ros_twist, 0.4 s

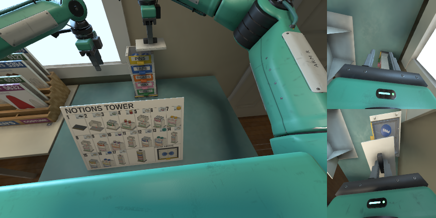R 676 -7 341, 0 0 -100, 100 5 0, 13. L 638 234 259, -2 0 -100, 100 0 -2, 40. Base. Head -6 54. Camera 129 -6 586, 58 -6 -81, -11 -99 0

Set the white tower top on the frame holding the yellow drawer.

right_twist: {linear: {x: -0.002, y: 0.026, z: -0.009}, angular: {x: 0.01, y: -0.02, z: -0.09}}
right_gripper: {position: 0.007}
left_twist: {linear: {x: 0.000, y: -0.001, z: 0.000}, angular: {x: 0.00, y: 0.00, z: 0.00}}
left_gripper: {position: 0.040}
cmd_vel: {linear: {x: 0.000, y: 0.000}, angular: {z: 0.000}}
head: {pan: 0.00, tilt: 0.00}
